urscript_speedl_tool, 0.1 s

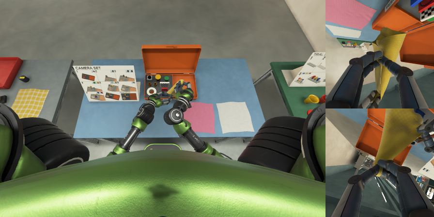R 109 603 383, 1 47 88, -84 48 -25, 0, tips 0 -4 146, 12 4 147, -12 5 148. L 46 735 371, 78 42 46, -47 -8 88, 0, tips 0 6 146, 12 -3 147, -12 -4 148. Base. Head 0 69. Camera 953, 0 93 36, 100 0 0

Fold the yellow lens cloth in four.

speedl(in_tool([0.012, 0.003, -0.021, -0.11, 0.06, 0.55]), a=5) # right
rq_move(255) # right
set_thumb([0.000, 0.000, 0.000]) # right
set_index([0.000, 0.000, 0.000]) # right
set_middle([0.000, 0.000, 0.000]) # right
speedl(in_tool([0.011, 0.009, -0.056, -0.06, 0.21, 0.13]), a=5) # left
rq_move(255) # left
set_thumb([0.000, 0.000, 0.000]) # left
set_index([0.000, 0.000, 0.000]) # left
set_middle([0.000, 0.000, 0.000]) # left
set_base([0.000, 0.000, 0.00])
set_head([0.00, 0.00])
